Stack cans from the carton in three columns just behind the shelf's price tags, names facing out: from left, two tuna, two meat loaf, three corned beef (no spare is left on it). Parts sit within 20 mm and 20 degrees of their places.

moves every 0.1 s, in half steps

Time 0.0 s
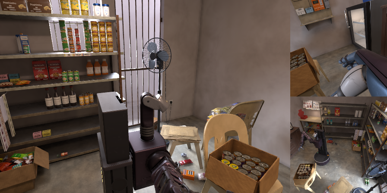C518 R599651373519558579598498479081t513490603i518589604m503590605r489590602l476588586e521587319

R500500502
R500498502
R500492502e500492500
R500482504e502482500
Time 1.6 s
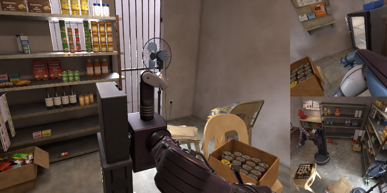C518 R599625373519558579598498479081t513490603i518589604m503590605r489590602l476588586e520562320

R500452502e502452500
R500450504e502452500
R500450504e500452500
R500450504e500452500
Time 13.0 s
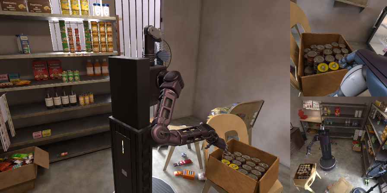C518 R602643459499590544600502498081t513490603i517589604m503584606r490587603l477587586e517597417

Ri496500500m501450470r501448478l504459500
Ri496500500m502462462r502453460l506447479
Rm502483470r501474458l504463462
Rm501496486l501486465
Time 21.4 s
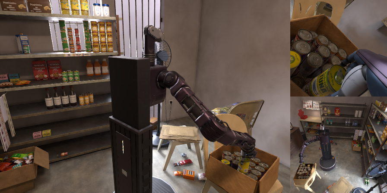C518 R646663457500600500575500566043t513501605i512577605m505536561r491535552l482533547e576589417

R500470500
R498446498502506502500t500495500i501505500r500500502
R495448494511522507500l501500501
R491470491519540514500i500501500l501500501
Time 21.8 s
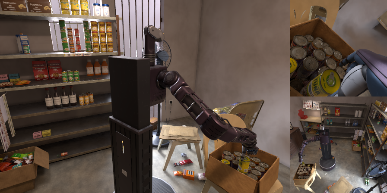C518 R646655456497600504580500560052t513495605i513583605m505536562r491535554l482533548e575585413

R491490487525552516500r500500501l500500501
R489496485529556516500l500500502
R486500483531558513500r500499501
R486500483533560511500
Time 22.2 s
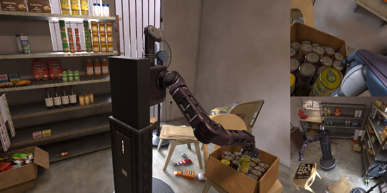C518 R644654454493597523595500532053t513495605i513584605m505536562r491534555l482533550e567589412

R486500483535560507500
R485500485534560503500
R483502485534558499500
R483502485534560497500
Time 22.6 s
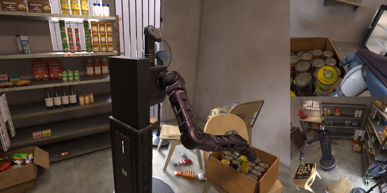C518 R641654451506588547599500488053t513495605i513584605m505536562r491534555l482533550e554599415

R481508484534558493500
R476516480533560491500
R468528475531558487500
R463538467529558485500
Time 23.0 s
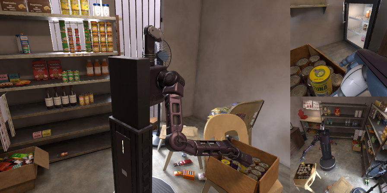C518 R637657447532575558587500451053t513495605i513584605m505536562r491534555l482533550e538611427

R463540469525550484500
R468536475519544486500
R481522486511526491500
R492510495504512496500
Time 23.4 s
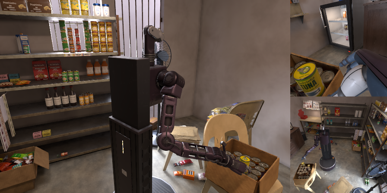C518 R632662443551566556573500432053t513495605i513584605m505536562r491534555l482533550e528618440

hold
hold
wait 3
R502498504
hold
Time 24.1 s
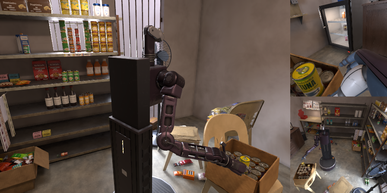C518 R632663443552565555573500431053t513495605i513584605m505536562r491534555l482533550e528619441

hold
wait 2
Rt500499500i501501500m500500504
Rt500498499i503503499m499504519
Rt500496499i506504499m499524537
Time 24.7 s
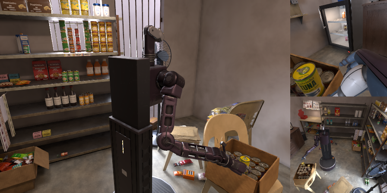C518 R633663443552565555573500431054t513494605i514585605m505536569r491534555l482533550e528619441

Rt500496499i506504499m500544537
Rt500496499m501544523
Rm501532506
Rm501516500
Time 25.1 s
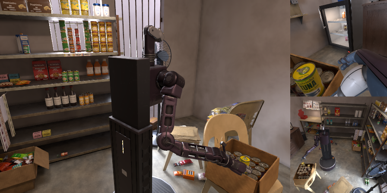C518 R633663443552565555573500431081t513490603i519587605m505583606r491534555l482533550e528619441

hold
R503500506t500504501i500498500m500499499
R520508524t500508502i500496501m500495500l500500499
R540516545t500503501i501499500m500497500
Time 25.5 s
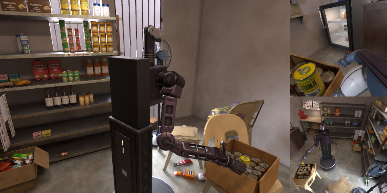C518 R633663443552565555573500431081t513491604i519585606m505588605r491534555l482533550e529619442

R553522558i501502499
R553520558l501500500
R547514552
R538506543t500505500i500501499m500495500
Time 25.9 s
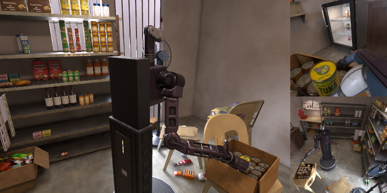C518 R644667454552565555573500431078t513493604i520582607m505586605r491534555l482533550e538624452

R522502526i500501499
Ri500501499m500495500
Rt500504500i500503498m500495500
Rt500505500i500503498m500495500
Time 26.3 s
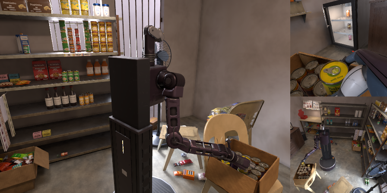C518 R647667457552565555573500431068t513499605i520579607m505580605r491534555l482533550e541625455

Ri500504498m500495500
Rt500504500i501508498m500495500
Rt500504500m500495500
Rt500504500m500495500
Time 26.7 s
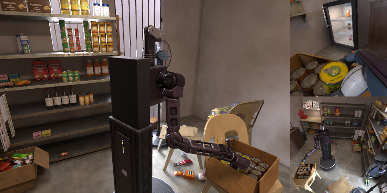C518 R647667457552565555573500431062t513504605i520584606m505573605r491534555l482533550e541625455

Rt500504500i500503499m500495500
Rt500504500m500495500
Rt500504500m500495500
Rt499500500m500499500
Rt500511500i500495502m500495499r500500499l500500499
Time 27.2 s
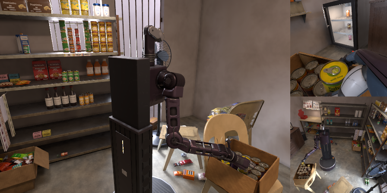C518 R647667457552565555573500431058t513507605i520586605m505569606r491534555l482533550e541625455

Rt501523497i499489503m500489498r500500497l500500498
Rt502531494i499485503m500485496
R500496502t502528494l501500498
R500474502t501527493i500491500m499479494r500500498l501500498
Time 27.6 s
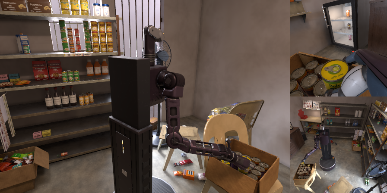C518 R647667457552565555573500431048t513512605i519575608m506570606r491534553l482533547e541625455

R500444504500498500500m499478494r500500498
R499406514500494500500t501527493i500494500r500500498l500500498
R498386528500486500500t501527493i500498500r500500498l500500498
R502382564500470500500e512488455
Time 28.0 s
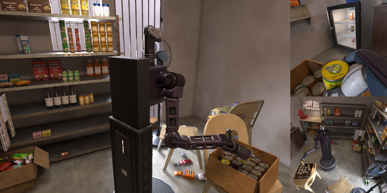C518 R647650460549565558576500435046t514512605i519572608m505570606r492533550l482533545e540625455

R502394596500454500500r500501498l500501498e534476425
R503406622500442500500e555470421
R501410628500438500500
R501410630500436500500
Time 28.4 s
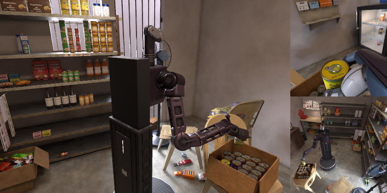C518 R647632482526566571594500466046t514513605i519572608m505570606r492534549l482534544e548620443

R501408632500436500500t500527493r500501499l500501499
R501406630500438500500
R497406629502442500500
R491400625502448500500
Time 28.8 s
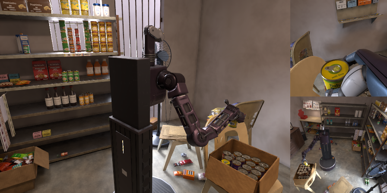C518 R647615507497565576600500504046t513513605i519572608m505570606r492535548l482535543e568614440

R482396620502454500500t500527493r500501499
R474390613500462500500e601452535
R465386607500468500500e601436527
R457382602500476500500e604414515
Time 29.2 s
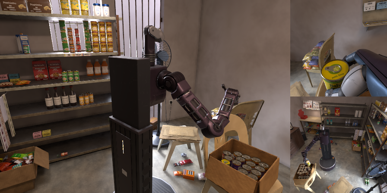C518 R641595528480566573596500527046t513513605i519572608m505571606r492536547l482535543e588605445

R452380595500482500500e598404516
R445380587502488500500e590398524
R441376583502492500500e582394537
R437378580e573394550
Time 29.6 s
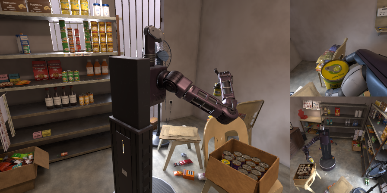C518 R631573544474566571594500534046t513513605i519572608m505571606r492536547l482535543e605587450

R437376578e564394567
R437378578e555392578
R437376578502498500500e544384585
R437376578e531378584
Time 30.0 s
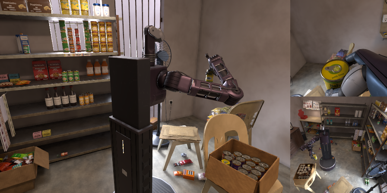C518 R620551559474566571594500535046t513513605i519572608m505571606r492536547l482535543e616566464

R435376578500498500500e519368583
R435376578500498500500e503364580
R436378576e488362573
R443392565e477372556
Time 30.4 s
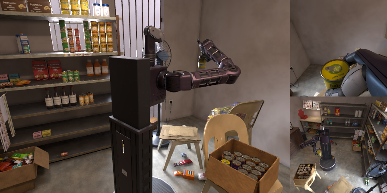C518 R609528574473566570593500536046t513513605i519572608m505571606r492536547l482535543e618541480

R452412552e473392538
R471446531e480432520
R487474513t499527493m500477493e491470507
hold
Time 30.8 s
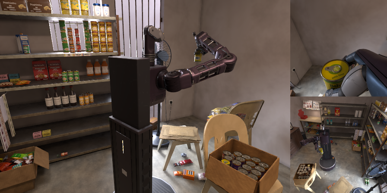C518 R604519580473566570593500536046t513513605i519572608m505571606r492536547l482535543e614526486

hold
hold
hold
hold
R492498499
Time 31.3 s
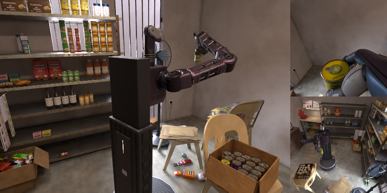C518 R604519580473566571593500536046t511513604i519572608m505571606r492536547l482535543e614526486

hold
hold
Rt502527493
hold
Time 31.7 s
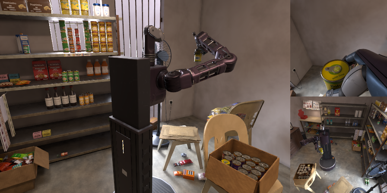C518 R604519580473566571593500536046t511513604i519572608m505571606r492536547l482535543e614526486

hold
hold
B500505505
B499512513
B499522524
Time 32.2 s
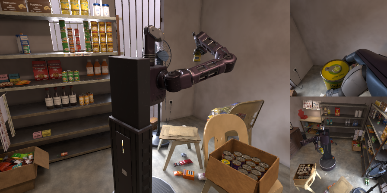C518 R603519581472565570593500537046t512513605i519572608m505571606r492536547l482535543e613526489

B498530533
B497539542
B496546549
B495553556
